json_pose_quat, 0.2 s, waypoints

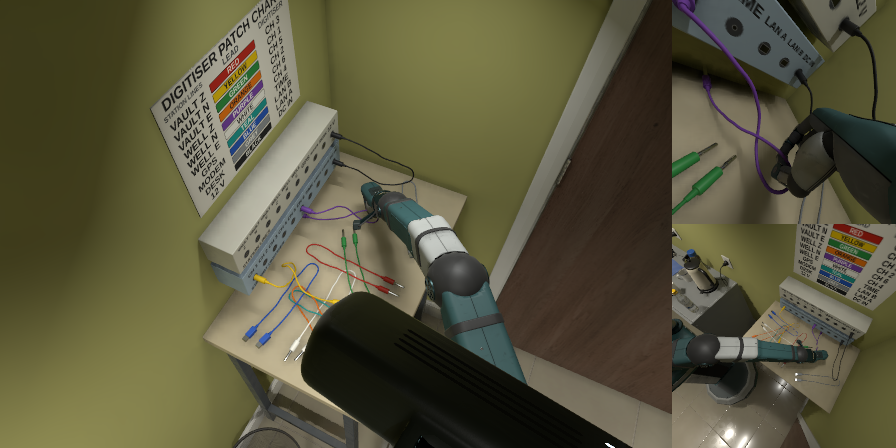R 633 523 906, 11 10 -99, 74 65 15, 0, tips 18 40 107, 19 49 107, 6 45 63. Base. Camera -107 192 2004, 49 29 -82, 46 -89 -4
{"arm": {"position": [0.633, 0.523, 0.906], "rotation": [0.031, 0.411, 0.908, 0.067], "gripper": 0.000, "thumb": [0.018, 0.040, 0.107], "index": [0.019, 0.049, 0.107], "middle": [0.006, 0.045, 0.063]}, "base": [0.000, 0.000, 0.000]}

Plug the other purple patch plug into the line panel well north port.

{"arm": {"position": [0.633, 0.524, 0.904], "thumb": [0.018, 0.039, 0.105], "index": [0.019, 0.053, 0.105], "middle": [0.006, 0.045, 0.064]}}
